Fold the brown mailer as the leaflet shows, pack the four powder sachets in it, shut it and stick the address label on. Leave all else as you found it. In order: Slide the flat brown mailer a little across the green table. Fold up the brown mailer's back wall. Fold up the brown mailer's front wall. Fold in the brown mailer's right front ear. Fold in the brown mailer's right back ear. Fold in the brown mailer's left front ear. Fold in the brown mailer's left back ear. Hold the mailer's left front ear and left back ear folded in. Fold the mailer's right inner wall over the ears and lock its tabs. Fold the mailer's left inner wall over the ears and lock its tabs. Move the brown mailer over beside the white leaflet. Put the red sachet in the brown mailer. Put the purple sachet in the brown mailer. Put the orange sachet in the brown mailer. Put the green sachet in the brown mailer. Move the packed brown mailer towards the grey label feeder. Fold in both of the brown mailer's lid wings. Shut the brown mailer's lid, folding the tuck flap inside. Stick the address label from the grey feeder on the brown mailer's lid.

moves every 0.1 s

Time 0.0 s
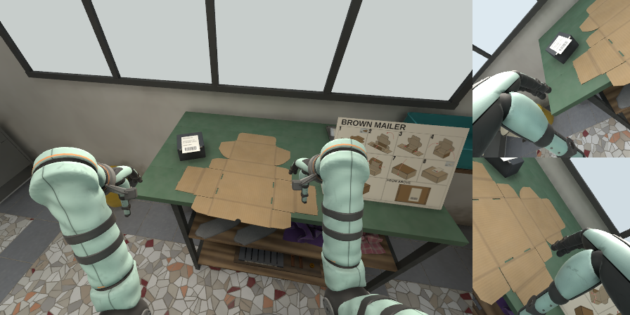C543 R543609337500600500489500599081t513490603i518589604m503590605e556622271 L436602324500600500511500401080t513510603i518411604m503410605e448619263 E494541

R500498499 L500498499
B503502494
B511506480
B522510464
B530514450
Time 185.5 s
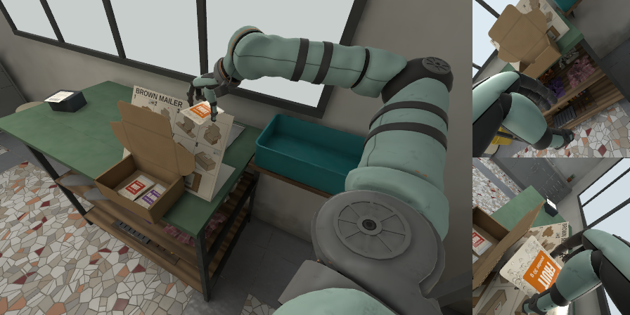C542 R481565367486599510420483558045t512499605i513575605m505538552e578530332 L403603239503600508473509404039t513487604i518435605m503434605e403596151 E455538

hold
hold
R486504483500500498500
R471508465500499496500
R465509459500499495500t501507501
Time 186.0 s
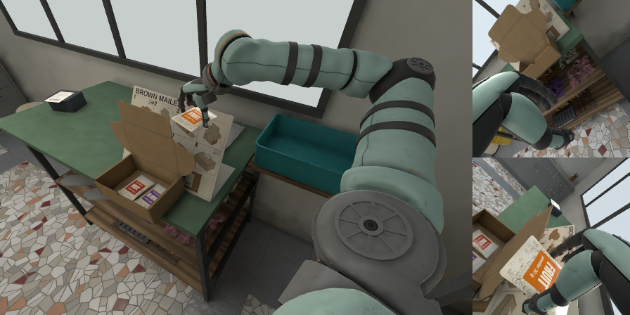C542 R476567362488599510420485557045t512499605i513575605m505538552e572532336 L403602239502600508473509404039t513487604i518435605m503434605e402596151 E455538

R464510460500499496500
R465514467500499496500
R466519477500499496500
R466526493500499497500
R465533507500499498500
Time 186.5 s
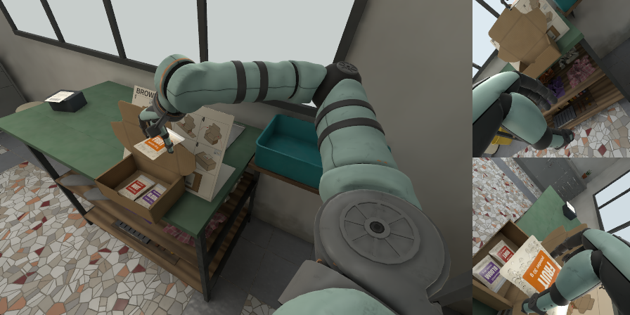C542 R455578346497600510418492556045t512499605i513575605m505538552e549538346 L403603239502600508473509404039t513487604i518435605m503434605e403596151 E455538

R465536513500499498500
R466537513500499498500
R466536512500499498500e463522500
R466536513501500498500
R468537516501500499500
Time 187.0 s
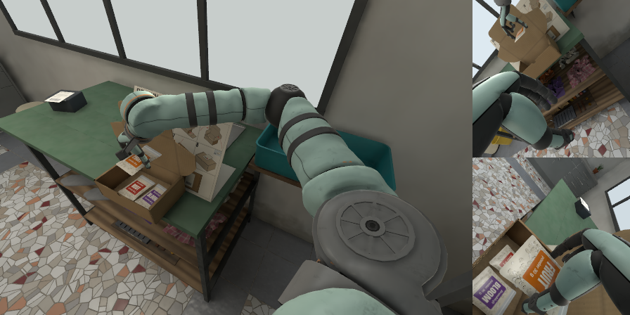C542 R435599353503600509417497555045t512499605i513575605m505538552e528551347 L403603239502600508473509404039t513487604i518435605m503434605e403597151 E455538

R471538518501499499500
R473539521
R476539522501500500500
R483539517
R491539510
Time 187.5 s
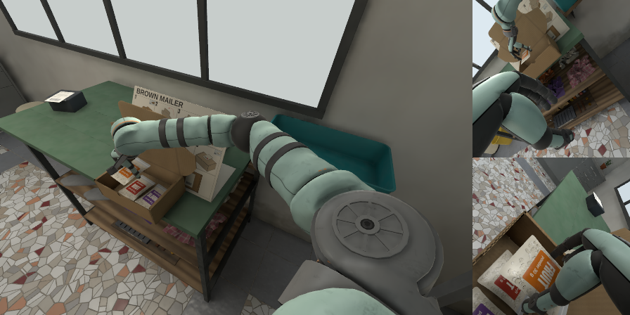C542 R421621363505599509416500554045t512499605i513575605m505538552e512565341 L404603239503600508473509404039t513487604i518435605m503434605e404597151 E455538

R497538505
R501536502
R503527501
R503516501
R502507501
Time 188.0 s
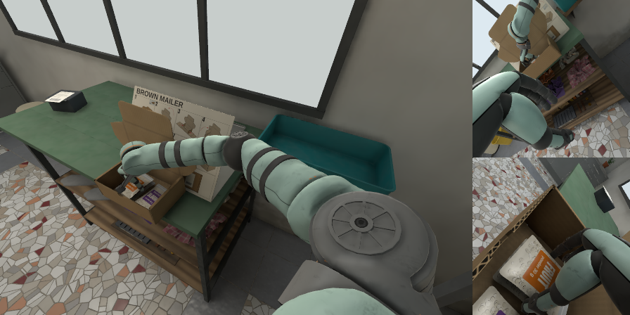C542 R420638364505599509416499554045t512499605i513575605m505538552e509575338 L404603239503600508473509404039t513487604i518435605m503434605e404597151 E455538

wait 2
R502498500
hold
Rt500503500i500496500
Rt500499500i500500501
Ri500501500
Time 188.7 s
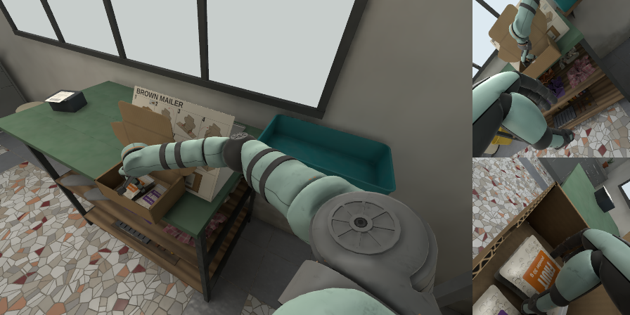C542 R420639364504599510416498555046t512498605i513576606m505538552e509575338 L404603239503600508473509404039t513487604i518435605m503434605e404597151 E455538

Rt500499500i500502500
Rt500499500i500502499
Rt500498500i500503500
Rt500494499i500511499m500499504
Rm500499505
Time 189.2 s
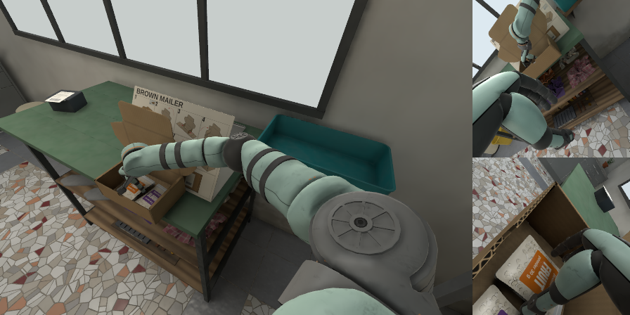C542 R420638364504599510416498555051t512495605i512580605m505537552e509575338 L404603239503600508473509404039t513487604i518435605m503434605e404597151 E455538

Rt500496499m500500505
Rm500500505
Rm500500505
Rt500499500
hold
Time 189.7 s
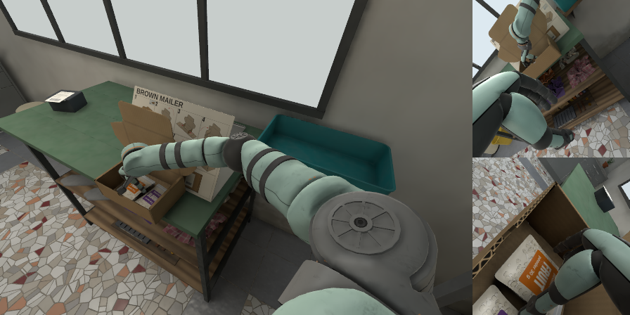C542 R420638364504599510416498555060t512490603i512588604m505537562e509575338 L404603239503600508473509404039t513487604i518435605m503434605e404597151 E455538

Rm500500501
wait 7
R501497500
R502487500e500491504
R503469499
R505457496
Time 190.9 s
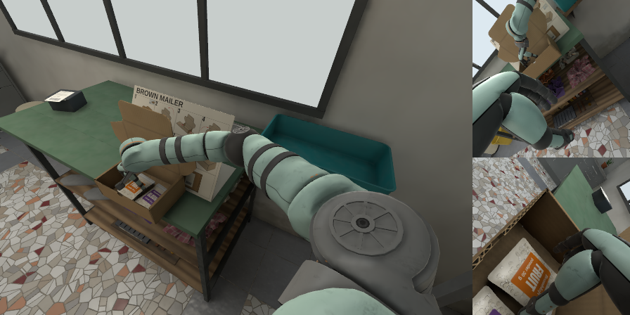C542 R420632364504599510416498555060t512490603i513588604m505536562e510571340 L404603239503600508473509404039t513487604i518435605m503434605e404596151 E455538

R509451493
R516451488
R522454482499500501500
R527457480
R530459481499500501500e528473508
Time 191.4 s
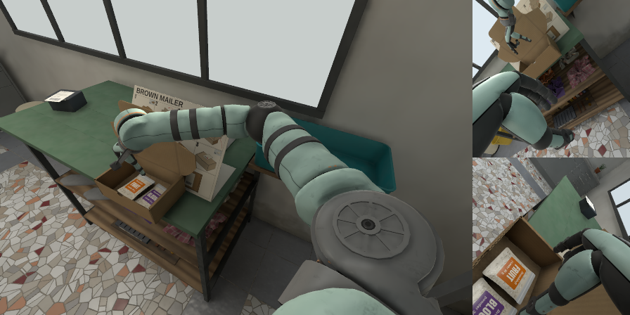C542 R429607357502599510416497555060t512490603i513589604m505536562e522558346 L404603239503600508473509404039t513487604i518435605m503434605e403596151 E455538

R532459483
R535460485499501501500
R536461486500501502500
R537461486500500502500
R537461487499500502500
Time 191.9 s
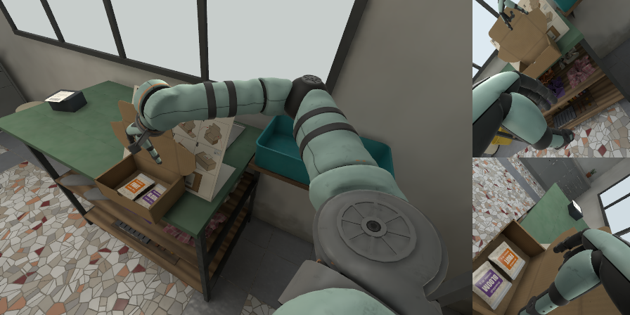C542 R448586349498599511417492555060t512490603i513589604m505536562e541543347 L404603239503600508473509404039t513487604i518435605m503434605e403596151 E455538

R537461487499501502500
R536465495499501503500
R535472510499500503500
R535479524499500503500
R535484533499501504500
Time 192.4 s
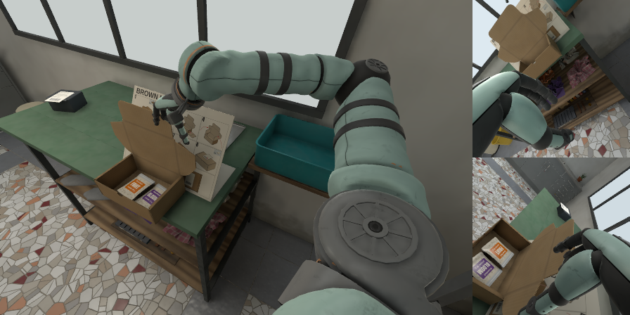C542 R467570351492599510418488556060t512490603i513589604m505536562e564534341 L403603239503600508473509404039t513487604i518435605m503434605e403596151 E455538

R535485538500501504500
R534486540500501504500
R526489530500501503500
R512494513501500502500
hold
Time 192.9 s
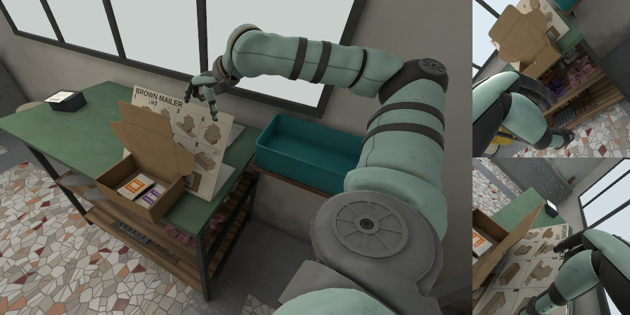C542 R480564368485598510420482557060t512490603i513589604m505536562e577531333 L403603239502600508473509404039t513487604i518435605m503434605e403596151 E455538

R500498499
hold
B500498501
B501491505
B503481511
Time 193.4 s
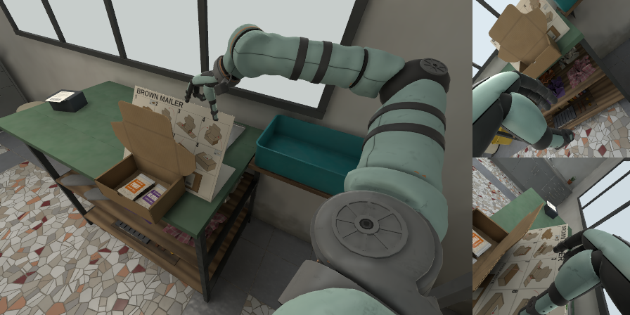C541 R481564368486598511420482557060t512490603i513589604m505536562e579531334 L404603239503600509473509404039t513487604i518435605m503434605e404596152 E455538

B504470517
B506460522
B507452526
B508445530
B509440534
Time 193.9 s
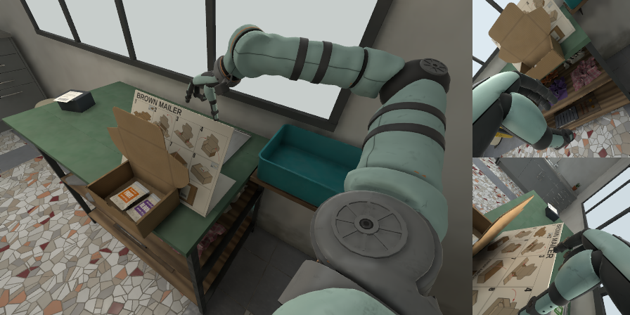C541 R481564368485598510420482557060t512490603i513589604m505536562e578531333 L403603239502600508473509404039t513487604i518435605m503434605e403596152 E455538

B510438535
B510436536
B510436536
B510438534
B509443531
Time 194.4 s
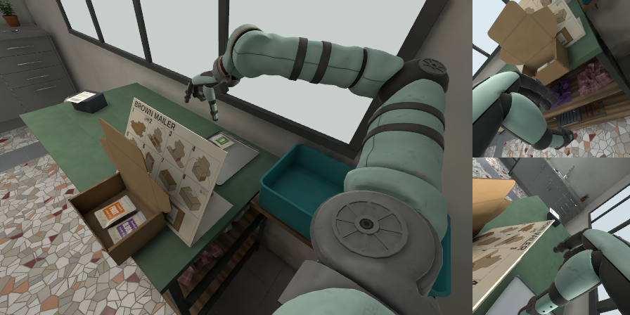C542 R480564368485598510420482557060t512490603i513589604m505536562e578531336 L403603239502600508473509404039t513487604i518435605m503434605e405596153 E455538

B508448529
B506456525
B505465519
B504475513
B502486508
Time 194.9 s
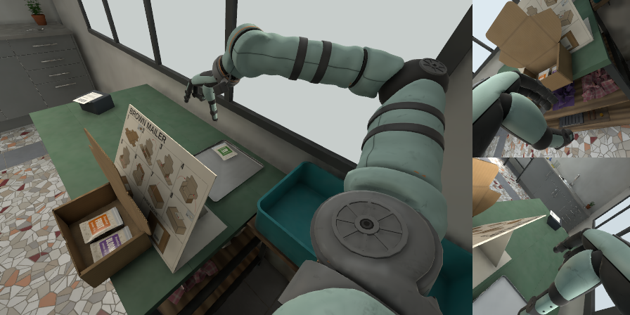C542 R480564367485598510420482557060t512490603i513589604m505536562e576531332 L403602238502600508473508404039t513487604i518435605m503434605e402596150 E455538

hold
hold
hold
hold
hold
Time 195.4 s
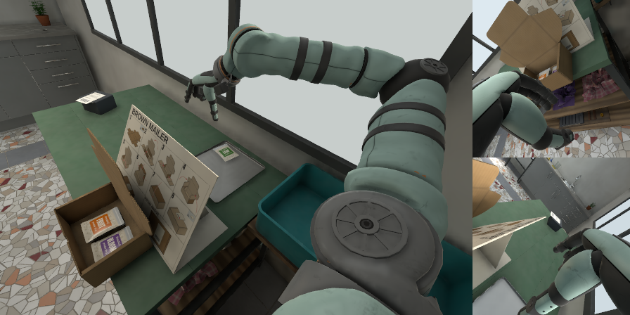C541 R481564368485598510420482557060t512490603i513589604m505536562e578531334 L403603239503600509473509404039t513487604i518435605m503434605e403596152 E455538

hold
hold
hold
hold
hold
